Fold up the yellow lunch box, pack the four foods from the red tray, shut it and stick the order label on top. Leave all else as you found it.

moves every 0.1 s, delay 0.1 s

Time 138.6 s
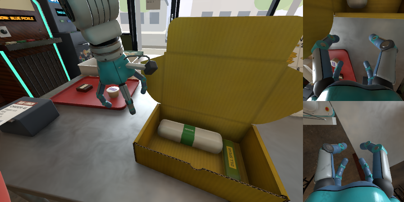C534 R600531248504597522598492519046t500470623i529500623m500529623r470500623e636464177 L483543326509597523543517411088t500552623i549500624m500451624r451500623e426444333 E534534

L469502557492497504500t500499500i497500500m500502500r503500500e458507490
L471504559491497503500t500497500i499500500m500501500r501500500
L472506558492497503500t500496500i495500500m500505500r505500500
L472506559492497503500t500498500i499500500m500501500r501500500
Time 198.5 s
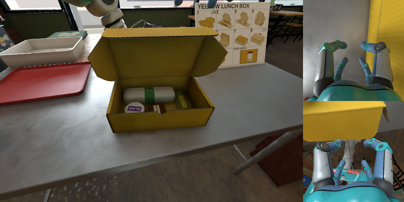C542 R531498312489599490572501430067t500460623i540500623m500540623r460500623e604458294 L487548352539592507576472441051t500532623i532500622m500468622r468500623e421473297 E500542

R562504507527500516500t500501500i499500500m500499500r501500500 L447488492500486493500t500499500i500500501m500500501
R554509505528495515500t500502500i498500500m500498500r502500500 L449488490499483493500t500496499i496500499m500504499r504500499
R545513503529490514500t500506499i492500499m500492499r508500499 L453488486499480492500t500500501i500500501m500500501r501500500
R533518499531484510500t500505500i496500500m500495500r505500500 L459488481499476490500t500499500i497500500m500503500r503500500
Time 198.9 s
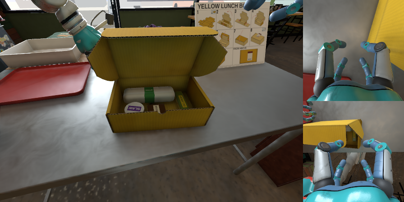C542 R554503316465589529571545446062t500462623i537500623m500537623r463500623e636463269 L464544348546587518585463463048t500531623i530500622m500470623r469500622e396467288 E500542

R522522495533480505500t500502500i498500500m500498500r502500500 L464487476498472488500i501500501m500499501r499500501
R512523493534478500500t500505499i494500499m500493499r507500499 L470487474498473486500t500497499i497500499m500503499r503500499e465475470
R506524493533479497500t500504500i498500500m500497500r502500500e516509465 L475488475499476486500t500499500i499500500m500501500r500500501e473477473
R502522494530482497500t500504499i495500499m500495499r505500499 L481490478500480487500t500498500i496500499m500504499r504500499e480481477
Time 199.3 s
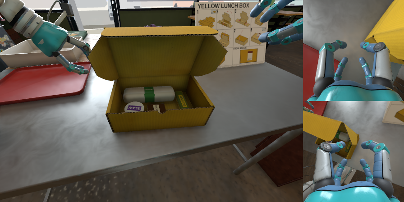C542 R560512315451567555580560497050t500468622i531500622m500531622r470500623e648467249 L451538338551578535584446498046t500530623i529500623m500470623r471500623e380457276 E500542

R500517496524486498500t500499501i501500501m500501501r500500501 L489492482502486490500t500501501i500500501m500500501r500500501e484492481
R500514498519491499500t500501500i499500500m500499500r502500500 L497495483503492493500t500498499i497500499m500503499r503500499
R500512501517493499500t500505499i493500498m500493498r507500498 L499494486504494494500t500499500i501500500m500499500r499500500
R499512501516494499500t500504500i497500500m500497500r502500500 L497494488505494495500t500499500i499500500m500501500r501500500
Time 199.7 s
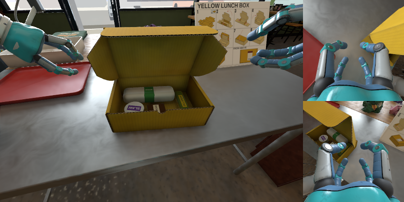C542 R560519314442550565579554529046t500470623i530500622m500529623r472500623e650476242 L448535331555570547576435508043t500529622i528500622m500472622r472500623e372459266 E500542

R496513504515495503500t500504501i497500501m500497501r502500501 L501494486508496496500t500498500i497500500m500503500r503500500
R493516510513495509500t500501500i498500500m500498500r503500500 L507493483513498497500t500495499i491500498m500509498r509500498
R491517515513496513500t500501501i499500501m500500501r500500501 L511492481516499498500t500500501i500500501m500500501r500500501
R493513512510498510500t500504498i494500498m500494498r506500498 L513492482517500499500t500500501i502500501m500498501r498500501
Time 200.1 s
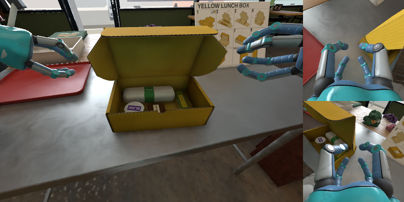C542 R557526319433529568570554546039t500473623i526500622m500526623r475500623e647497236 L450533324556558559572431500035t500526622i523500622m500477622r477500622e365474254 E500542

Rt500500501i501500501m500501501r499500501 L515492484516501500500t500502501r496500501e497551473
R500500501501500501500 L516494485516502501500e503566466
Rt500498501r497500501 L514495486515501502500m500499500e512573461
L515494485516501502500t500499500i499500500m500501500e524580453
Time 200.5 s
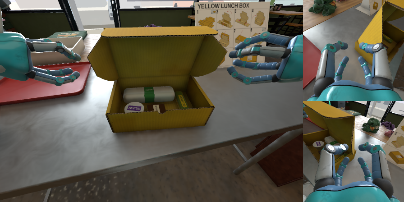C542 R557528320431524569568555549040t500473623i526500623m500526623r474500623e645503234 L458530317556542571573435480041t500528623i527500623m500473623r473500623e366500241 E500542

L518494482519500503500i499500500m500501500e543589441
L518494480521499503500r501500500e560584434
L514495484517499503500e556558444
L507497492e532527471
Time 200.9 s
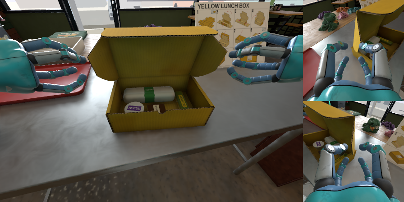C542 R556528320432524569568555548040t500473623i527500623m500526623r474500623e645503234 L464528311555525580575444466039t500527623i526500623m500474623r473500623e387532216 E500542

L502498498503500501500
hold
hold
hold
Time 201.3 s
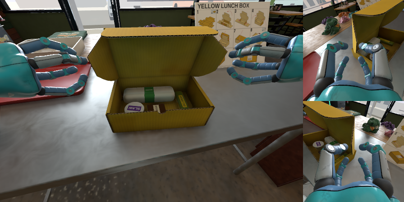C542 R556528320432524569568555548040t500473623i527500623m500526623r474500623e645503234 L464527311554524580576445465039t500527623i526500623m500474623r474500623e390534214 E500542

hold
R499498499 L501500501
hold
hold
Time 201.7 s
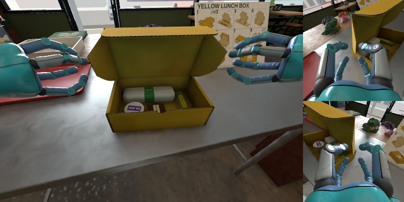C542 R556527320432524569568555548040t500473623i527500623m500526623r474500623e645503234 L465527311554524580576445465039t500527623i526500623m500474623r474500623e390534214 E500542

hold
R493502508500499499500t500502499i497500499m500497499r503500499 L506502508t500498499i497500499m500503499r502500499
R486505516501499499500t500507498i491500497m500491497r509500497e489511519 L512505517t500494498i491500497m500509497r508500498
R483506520501499499500t500502500i498500500m500498500r502500500e486515520 L515507522500499501500t500495500i495500500m500505500r504500500e526515515
R484505517500498498500t500506498i492500497m500492497r508500497e487512519 L514506520r503500501e528515512
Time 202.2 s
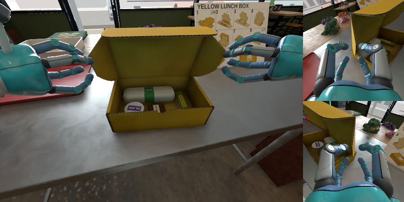C542 R552529324431524568568554550032t500477622i522500622m500522622r478500622e641507240 L468529316554524581576446465032t500523622i522500622m500478622r477500622e396538219 E500542

R490502509t500501501i500500501m500500501r500500501e492506512 L509502511t500497499i495500499m500505499r505500499
Rt500503499i495500499m500495499r505500499e497502504 Lt500499500i500500501m500500501r501500500
Rt500508497i489500496m500489495r511500496
Rt500501500i500500501m500499500r500500501 Lt500498501i498500501m500502501r502500501
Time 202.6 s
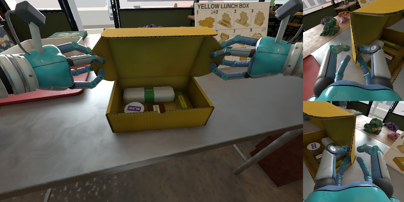C542 R549531328430525567568553551026t500479622i519500622m500519622r481500622e639508244 L471531320554524581577446465026t500520622i519500622m500481622r481500622e400540222 E500542

Rt500504499i495500498m500495498r505500498 Lt500496501i496500500m500504500r503500501
Rt500499503i502500503m500503504r498500503 Li495500500m500505500
R500499499t500501502i500500502m500501503r500500502 Lt500495500i495500500m500505500r505500500
Rt500501502m500501503r500500503 L500499499t500494500i495500500m500505500r505500500
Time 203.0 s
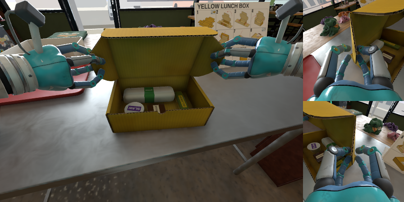C542 R549531328430525567568553551019t500483622i515500621m500515621r485500621e639508243 L471531320554524581577446465020t500517623i516500623m500484623r483500623e400540222 E500542

Rt500504500i498500501m500497501r503500501 Li495500500m500505500r505500500
Rt500505500i496500500m500495500r504500500 Lt500495500i494500500m500506500r505500500
Rt500505500i496500500m500494500r506500500 Lt500495500i494500500m500506500r506500500
Rt500505500i495500500m500494500r505500500 Lt500495500i494500500m500506500r506500500
